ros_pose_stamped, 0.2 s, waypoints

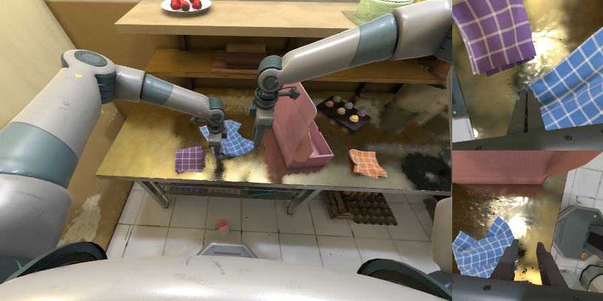R 544 -93 177, 0 0 -100, -100 -1 0, 38. L 581 67 20, 1 0 -100, 100 -2 1, 2. Base. Head 3 54. Camera 130 3 671, 58 3 -82, 5 -100 0
right_pose: {position: {x: 0.5441, y: -0.0932, z: 0.1767}, orientation: {x: 0.712, y: -0.702, z: -0.001, w: 0.001}}
right_gripper: {position: 0.0375}
left_pose: {position: {x: 0.5806, y: 0.0671, z: 0.0199}, orientation: {x: 0.713, y: 0.701, z: 0.002, w: 0.001}}
left_gripper: {position: 0.0018}
base: {forward: 0.0000, left: 0.0000, turn_left: 0.000}
head: {pan: 0.050, tilt: 0.948}

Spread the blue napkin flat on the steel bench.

right_pose: {position: {x: 0.5441, y: -0.0934, z: 0.1765}, orientation: {x: 0.712, y: -0.702, z: -0.001, w: 0.001}}
left_pose: {position: {x: 0.5518, y: 0.0734, z: 0.0194}, orientation: {x: 0.734, y: 0.679, z: -0.002, w: -0.002}}
left_gripper: {position: 0.0000}
base: {forward: -0.0001, left: -0.0001, turn_left: 0.000}
